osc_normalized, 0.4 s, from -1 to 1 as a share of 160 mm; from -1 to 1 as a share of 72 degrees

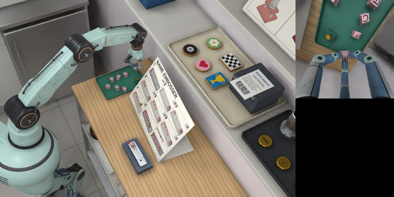R 608 -180 67, 0 0 -100, 56 83 0, 18, tips 0 -17 146, 16 10 147, -13 8 145. Base. Camera -484 -876 1544, 51 29 -81, 54 -84 5

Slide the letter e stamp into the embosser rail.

[-0.441, -0.084, 0.044, -0.001, -0.001, -0.176, 0.96, 0.000, 0.000, 0.000, 0.000, 0.000, 0.000, 0.000, 0.000, 0.000, 0.000, 0.000, 0.000]
